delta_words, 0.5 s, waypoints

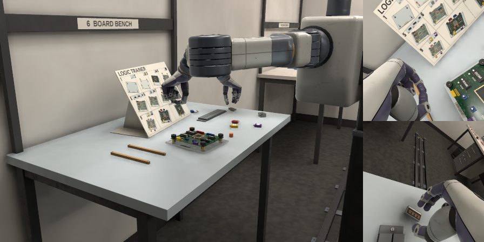R 259 378 1744, 3 100 2, 82 -3 57, 32, tips 15 23 125, 24 70 125, 6 70 125, -10 40 66, -21 39 60. L -16 272 1184, 1 100 0, 76 -1 -66, 0, tips 17 -39 106, 19 -51 107, 7 -44 68, -10 -41 60, -22 -40 54. Base. Camera 433, 0 27 96, 100 0 0

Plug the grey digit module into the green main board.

R right 11 down 28 away 8 open 1t500500500i500500500m500500500r500500500l500499499 L right 0 tipaway 0t501498499i501502499m500500500r500500499l500500500 B500500500
